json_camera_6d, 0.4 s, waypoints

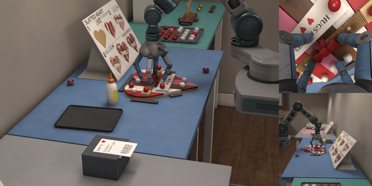R 55 -74 1938, 1 91 42, -97 -9 22, 81, tips 0 -50 158, 49 0 157, 0 50 158, -50 0 157. Base. Camera 783, -1 -91 -41
{"arm": {"position": [0.055, -0.074, 1.938], "rotation": [-0.231, 0.408, -0.883, -0.973, -0.085, 0.215], "gripper": 0.081, "thumb": [0.000, -0.050, 0.158], "index": [0.049, 0.000, 0.157], "middle": [0.000, 0.050, 0.158], "ring": [-0.050, 0.000, 0.157]}, "base": [0.000, 0.000, 0.000]}

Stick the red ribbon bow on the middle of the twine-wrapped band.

{"arm": {"position": [0.055, -0.075, 1.938], "rotation": [-0.239, 0.407, -0.882, -0.971, -0.088, 0.222], "gripper": 0.061, "thumb": [0.000, -0.040, 0.157], "index": [0.037, 0.000, 0.156], "middle": [0.000, 0.037, 0.156], "ring": [-0.038, 0.000, 0.156]}, "base": [0.000, 0.000, 0.000]}
